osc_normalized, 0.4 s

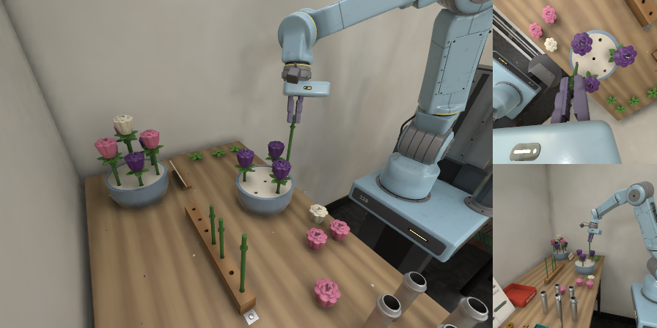R 480 -146 266, 21 30 -93, 83 -56 0, 6. Base. Camera 870 260 482, -45 -71 -54, -85 52 3

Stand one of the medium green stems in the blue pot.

[-0.020, -0.013, -0.254, 0.000, 0.000, 0.000, 0.89, 0.000, 0.000, 0.000]
